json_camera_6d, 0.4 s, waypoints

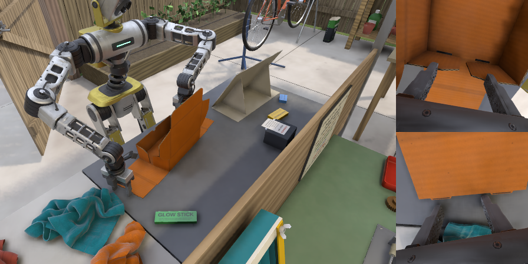R -300 229 1045, -2 76 65, 91 28 -30, 59. L -60 -59 1271, -2 77 64, -85 -35 39, 73. Base. Camera 1659, 0 -77 -64
{"right": {"position": [-0.300, 0.229, 1.045], "rotation": [0.411, -0.584, 0.700, 0.911, 0.282, -0.300], "gripper": 0.059}, "left": {"position": [-0.060, -0.059, 1.271], "rotation": [-0.521, 0.538, -0.663, -0.853, -0.348, 0.388], "gripper": 0.073}, "base": [0.000, 0.000, 0.000]}

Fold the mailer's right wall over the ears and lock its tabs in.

{"right": {"position": [-0.299, 0.231, 1.044], "rotation": [0.413, -0.585, 0.698, 0.910, 0.284, -0.301], "gripper": 0.059}, "left": {"position": [-0.059, -0.046, 1.279], "rotation": [-0.521, 0.542, -0.659, -0.853, -0.357, 0.380], "gripper": 0.066}, "base": [0.000, 0.000, 0.000]}
